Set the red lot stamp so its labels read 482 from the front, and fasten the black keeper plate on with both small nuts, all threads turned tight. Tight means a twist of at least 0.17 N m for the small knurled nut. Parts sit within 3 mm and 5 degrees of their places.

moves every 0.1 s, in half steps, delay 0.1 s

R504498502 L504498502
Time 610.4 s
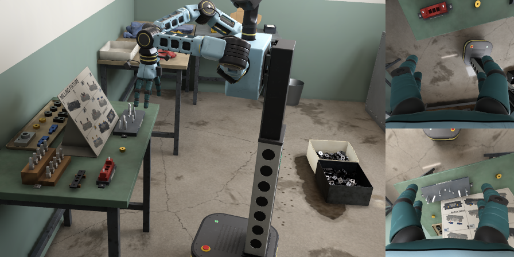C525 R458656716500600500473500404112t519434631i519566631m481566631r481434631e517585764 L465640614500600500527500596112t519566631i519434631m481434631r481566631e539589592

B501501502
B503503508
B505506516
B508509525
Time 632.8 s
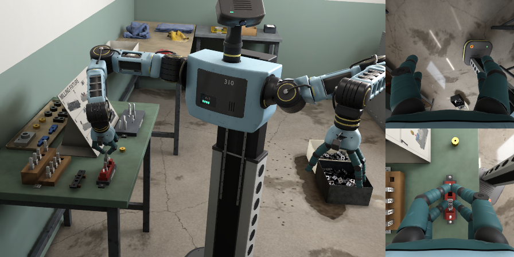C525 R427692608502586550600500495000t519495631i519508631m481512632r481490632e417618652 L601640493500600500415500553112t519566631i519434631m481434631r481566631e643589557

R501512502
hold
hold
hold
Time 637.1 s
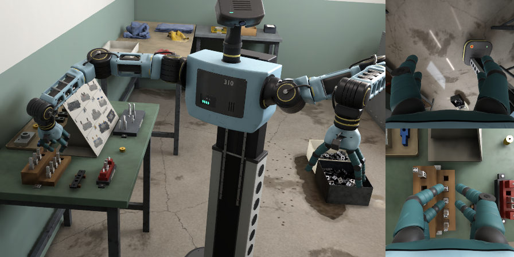C525 R378694610503587550600499495020t519482631i519518631m481518631r481482631e417620642 L601640493500600500415500553112t519566631i519434631m481434631r481566631e643589557

hold
hold
hold
R501510502
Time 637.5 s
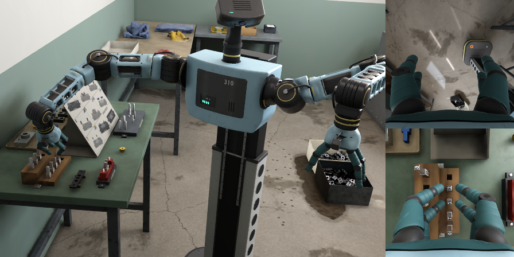C525 R377695611502587550600500495020t519482631i519518631m481518631r481482631e417620642 L601640493500600500415500553112t519566631i519434631m481434631r481566631e643589557

R501520502
R501526502
R501524502
R501518502
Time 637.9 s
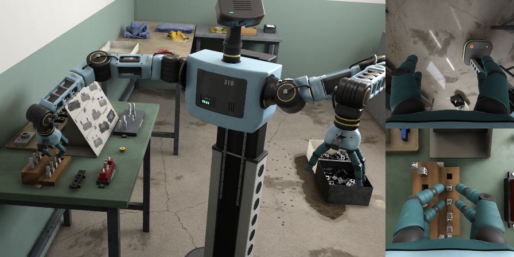C525 R377699611502587550600500496020t519482631i519518631m481518631r481482631e417621641 L601640493500600500415500553112t519566631i519434631m481434631r481566631e643589557

R501512502
hold
R501502502
hold
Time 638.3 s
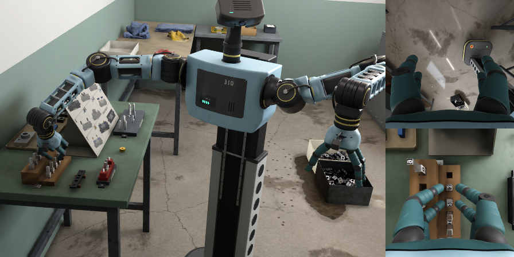C525 R377701611502587550600500496020t519482631i519518631m481518631r481482631e417622640 L601640493500600500415500553112t519566631i519434631m481434631r481566631e643589557

Rt500504500i500495500m500495500r500505500
hold
Rt500504500
Rt500504500i500495500m500495500r500505500
Rt500504500i500495500m500495500r500505500
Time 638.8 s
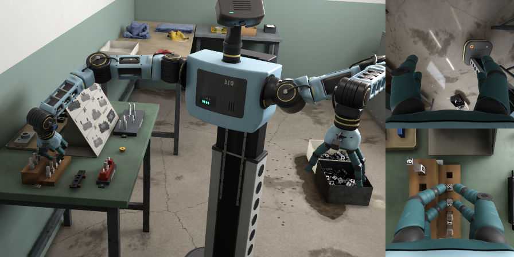C525 R377701610502587550600500496011t519486631i519513631m481513631r481487631e417622640 L601640493500600500415500553112t519566631i519434631m481434631r481566631e643589557

Rt500504500i500495500r500505500
Rt500504500i500495500m500501500r500500499
Rt500504500i500495500r500500499
R501500502t500504500i500496500m500500499
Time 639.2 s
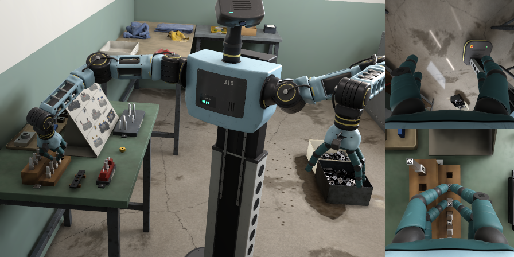C525 R377701610502587550600500496001t519491631i519508631m481512632r481488631e417622640 L601640493500600500415500553112t519566631i519434631m481434631r481566631e643589557

Rt500504501i500497500
R501498502t500501499i500496498m500495498r500504498
R501494502t500501498i500495497m500494498r500505498
R501484502t500501498
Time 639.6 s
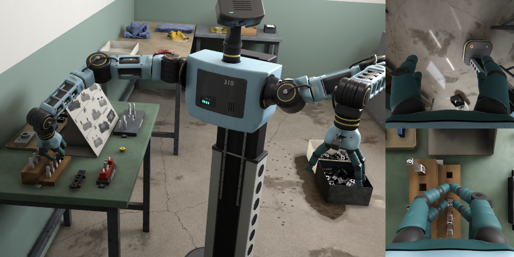C525 R377701610502587550600500496000t519492631i519506631m481511631r481489630e417622640 L601640493500600500415500553112t519566631i519434631m481434631r481566631e643589557

R501472502t500503499i500494498m500494499r500506499
R501446502
R501416502e501468517
R502412503i500495498m500494498r500506498
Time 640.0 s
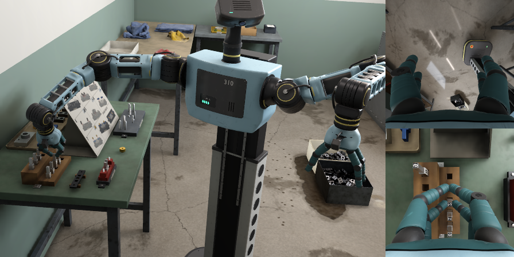C525 R377693610502587550600500496000t519492631i519505631m481511631r481489631e417619643 L601640493500600500415500553112t519566631i519434631m481434631r481566631e643589557

R502440503
hold
hold
hold
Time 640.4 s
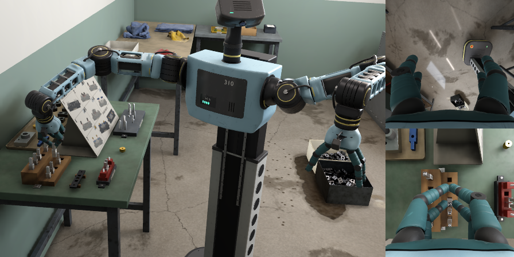C525 R377685611502587550600500496000t519492631i519505631m481511631r481489631e417616645 L601640493500600500415500553112t519566631i519434631m481434631r481566631e643589557

hold
Ri500496498
hold
R514482502
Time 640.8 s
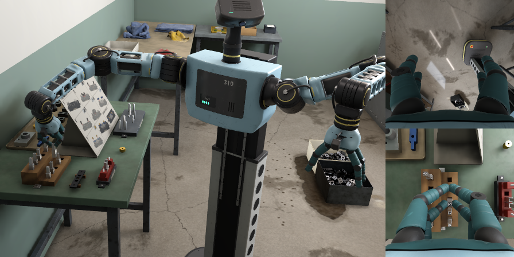C525 R377686611502587550600500496000t519493631i519505631m481511631r481489631e417616645 L601640493500600500415500553112t519566631i519434631m481434631r481566631e643589557

R534458502
R568454504
R599468508t500502499
R624486511
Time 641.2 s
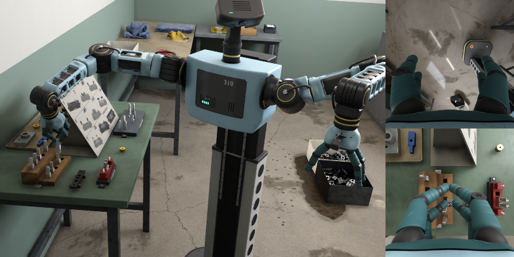C525 R386680611501587549600501496000t519493631i519505631m481511631r481489631e418615651 L601640493500600500415500553112t519566631i519434631m481434631r481566631e643589557

R636494510
R641498511i500496498
R642500508
R633506509
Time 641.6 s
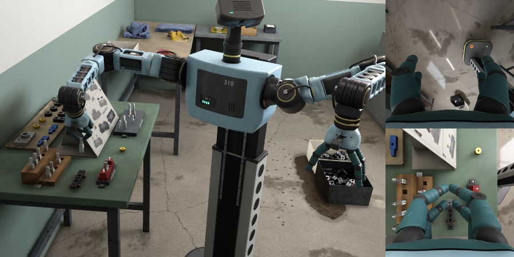C525 R409679612501587549600501496000t519492631i519505631m481511631r481489631e419617659 L601640493500600500415500553112t519566631i519434631m481434631r481566631e643589557

R620516509e502498503
R590540509e498500491
R558566506
R528574504
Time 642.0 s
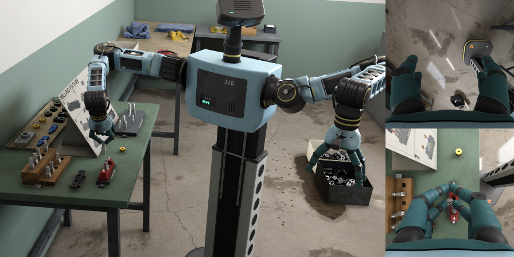C525 R427687613501587550600501496000t519492631i519505631m481511631r481489631e419617659 L601640493500600500415500553112t519566631i519434631m481434631r481566631e643589557

R510564503
R502540503t500502499
R502520503i500497498
hold
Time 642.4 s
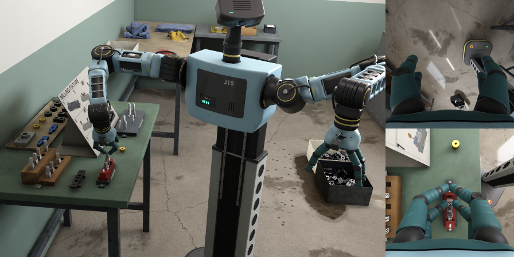C525 R427694613502587550600500496000t519492631i519505631m481511631r481489631e418619657 L601640493500600500415500553112t519566631i519434631m481434631r481566631e643589557

R501500502
R500498500500500500500
hold
hold
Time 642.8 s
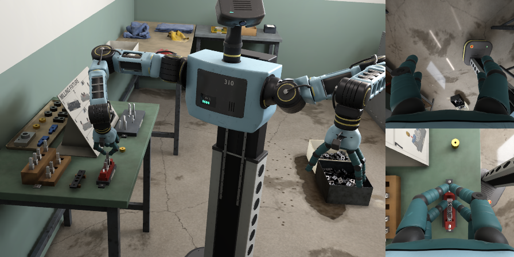C525 R427694613502587550600500496000t519493631i519506630m481511631r481489631e418619656 L601640493500600500415500553112t519566631i519434631m481434631r481566631e643589557

hold
R500502503
R500506503499500498500
R500510503
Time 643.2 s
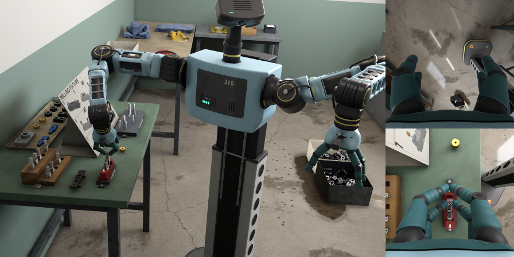C525 R427694613502587550600500496000t519493631i519506630m481511631r481489631e418619656 L601640493500600500415500553112t519566631i519434631m481434631r481566631e643589557

R500514503
R500518503
R500520503
R501520502
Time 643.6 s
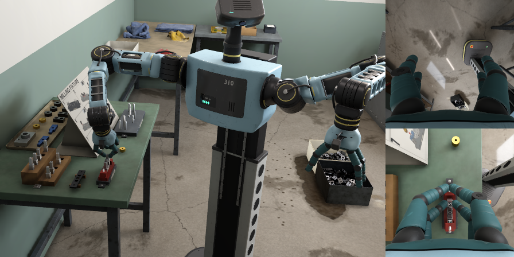C525 R427697613503587550600499495000t519493631i519506630m481511631r481489631e418619656 L601640493500600500415500553112t519566631i519434631m481434631r481566631e643589557

R501516502
hold
R501504502
hold
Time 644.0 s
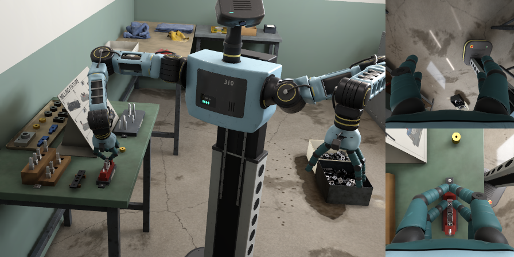C525 R427699613503587550600499496000t519493631i519506630m481511631r481489631e418620655 L601640493500600500415500553112t519566631i519434631m481434631r481566631e643589557

hold
Rt500500499i500498499m500495498r500505498
Rt500496500i500504500m500500499r500500499
Rt500490501i500511501m500505500r500495500
Rt500490501i500513501m500507500r500494500
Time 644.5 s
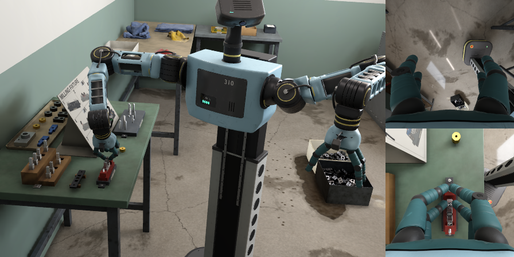C525 R427699613503587550600499496004t519489631i519509631m481512631r481488631e418620655 L601640493500600500415500553112t519566631i519434631m481434631r481566631e643589557

Rr500494500
Ri500505500r500497500
hold
hold
R498488501497500500500t500501500i500499500
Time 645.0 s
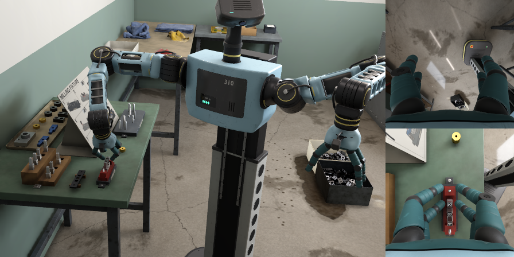C525 R427699613503587550600499496021t519481631i519518631m481518631r481483631e418620655 L601640493500600500415500553112t519566631i519434631m481434631r481566631e643589557

R495472496496500501500
R481458485488500501500
R462456466480500500500
R437466447471500502500t500492500i500508500m500508500r500492500
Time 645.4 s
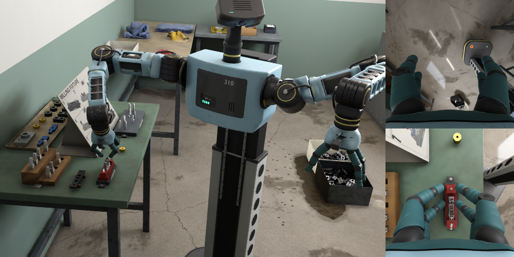C525 R423693609503590543600499496019t519482631i519517631m481518631r481483631e419619658 L601640493500600500415500553112t519566631i519434631m481434631r481566631e643589557

R420480431464500502500
R409494423460500503500
R412506424460500503500
R424528437461500505500
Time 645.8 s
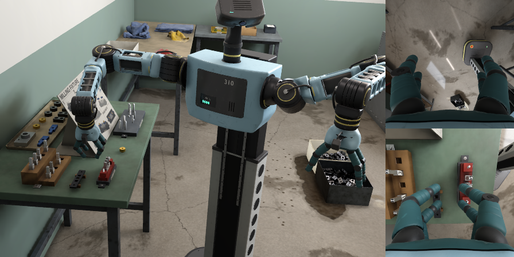C525 R410692598502597525600499495034t519475631i519525631m481525631r481475631e418618657 L601640493500600500415500553112t519566631i519434631m481434631r481566631e643589557

R446556456462500503500
R467578477465498504500
R485586494472498503500e500512513
R496570501480500503500
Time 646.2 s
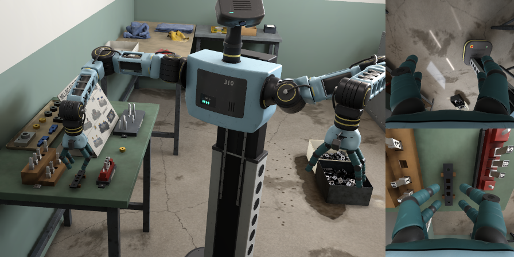C525 R403705591501600504600500496035t519474631i519525631m481526631r481475631e419620658 L601640493500600500415500553112t519566631i519434631m481434631r481566631e643589557

R501542502
hold
hold
hold
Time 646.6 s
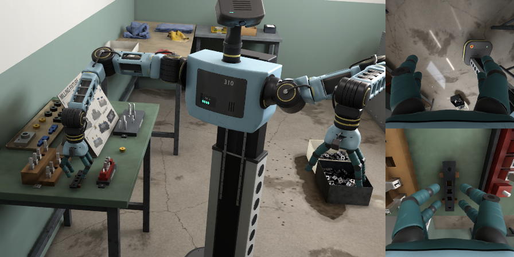C525 R403708591500600501600500496035t519474631i519525631m481526631r481475631e419621658 L601640493500600500415500553112t519566631i519434631m481434631r481566631e643589557

hold
R501510504497500500500
R501520504
R501526504
R501524502
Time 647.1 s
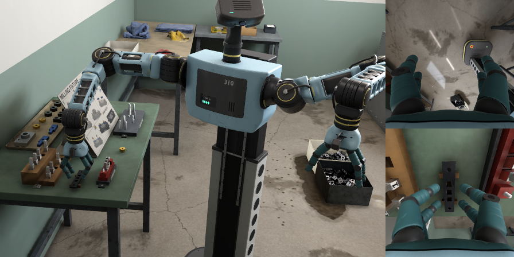C525 R403711591500600500600500496035t519474631i519525631m481526631r481475631e419621658 L601640493500600500415500553112t519566631i519434631m481434631r481566631e643589557

R501518502
R501512502
R501506502
hold
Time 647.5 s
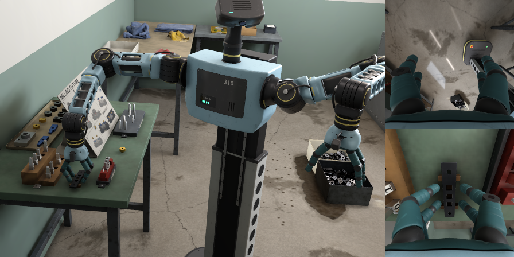C525 R403714591500600500600500496035t519474631i519525631m481526631r481475631e418622657 L601640493500600500415500553112t519566631i519434631m481434631r481566631e643589557

hold
Rt500506500i500494500m500493500r500506500
Rt500503499i500496499m500496499r500504499
Rt500509497i500486496m500485496r500514496
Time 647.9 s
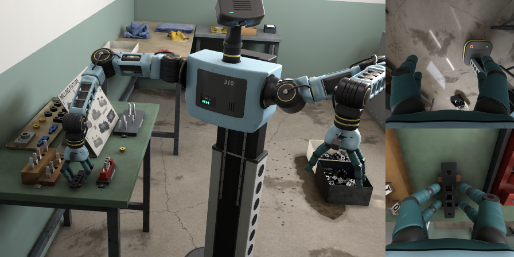C525 R403714591500600499600500496027t519478631i519522631m481522631r481478631e418622657 L601640493500600500415500553112t519566631i519434631m481434631r481566631e643589557

Rt500505500i500495500m500495500r500505500
Rt500503501r500500501
Rt500502500i500495499m500494499r500506499
Rt500510495i500482492m500481492r500519492
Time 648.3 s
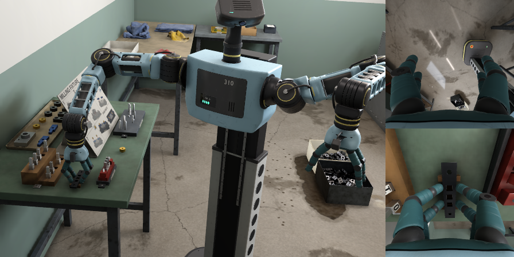C525 R403714591500600499600500496021t519481631i519518631m481518631r481481631e418622657 L601640493500600500415500553112t519566631i519434631m481434631r481566631e643589557

Rt500518491i500471485m500471485r500530485
Rm500471485r500529485
R501496502m500472485
R501490502
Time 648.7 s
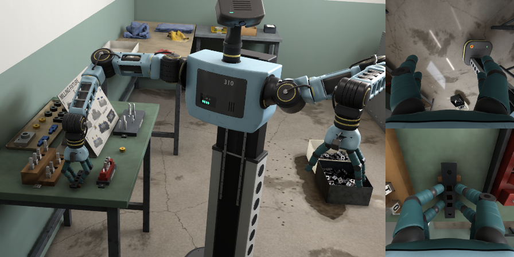C525 R403714591500600499600500496018t519483629i519517630m481517630r481483630e418622657 L601640493500600500415500553112t519566631i519434631m481434631r481566631e643589557

R501476502
R501464502
R501468502
R501480502
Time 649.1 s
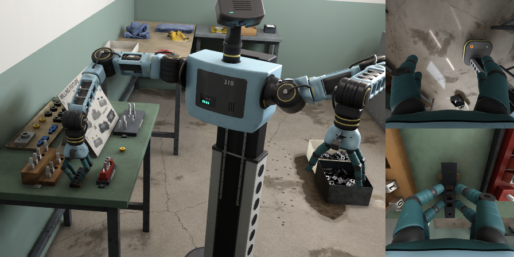C525 R403709591500600499600500496018t519483629i519517630m481517630r481483630e419621659 L601640493500600500415500553112t519566631i519434631m481434631r481566631e643589557

hold
hold
hold
R502456503
R506418505
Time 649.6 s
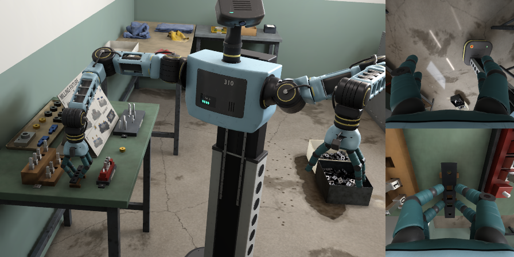C525 R403709591500600500600500496018t519483629i519517630m481517630r481483630e419621660 L601640493500600500415500553112t519566631i519434631m481434631r481566631e643589557

R525404516
R549424531
R578456546
R598480556
